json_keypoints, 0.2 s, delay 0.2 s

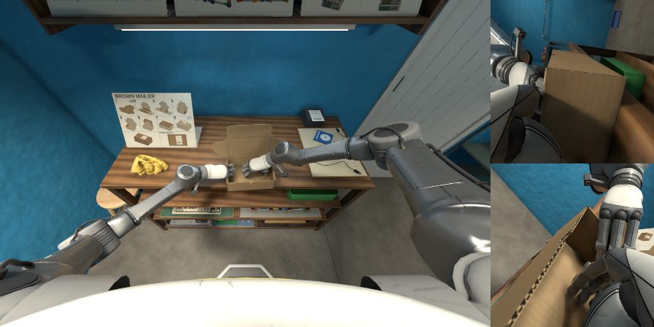R 596 -52 839, 21 4 -98, -6 100 3, 70, tips 12 8 133, 25 94 135, 7 94 135, -11 94 131. L 612 87 857, 69 -26 -67, 15 96 -22, 7, tips 16 -37 133, 24 -60 134, 6 -59 134, -12 -61 131. Base. Head 0 52. Camera 127 -1 1544, 61 0 -79, 0 -100 0
{"right": {"points": [570.9, -55.9, 956.7, 598.3, -96.5, 838.3, 593.1, -6.6, 840.5], "thumb": [11.6, 7.7, 133.4], "index": [24.9, 94.1, 135.4], "middle": [6.8, 94.0, 135.4], "ring": [-11.1, 94.4, 131.3]}, "left": {"points": [529.0, 119.0, 937.3, 614.0, 100.2, 853.7, 610.0, 74.4, 859.6], "thumb": [16.4, -36.8, 132.9], "index": [23.7, -60.1, 133.6], "middle": [6.0, -59.4, 134.3], "ring": [-11.6, -60.7, 131.0]}, "base": [0.0, 0.0, 0.000], "head": [0.001, 0.912]}

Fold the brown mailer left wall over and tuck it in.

{"right": {"points": [570.0, -53.4, 949.7, 597.7, -98.0, 832.2, 592.1, -5.1, 832.5], "thumb": [11.3, 7.9, 133.4], "index": [26.9, 99.4, 135.9], "middle": [6.8, 94.2, 135.4], "ring": [-11.2, 94.6, 131.3]}, "left": {"points": [528.9, 120.9, 923.8, 613.3, 98.0, 841.0, 610.1, 78.8, 845.5], "thumb": [16.3, -47.6, 130.0], "index": [24.2, -58.4, 133.2], "middle": [6.3, -56.5, 133.5], "ring": [-11.5, -59.8, 131.0]}, "base": [0.0, 0.1, 0.001]}
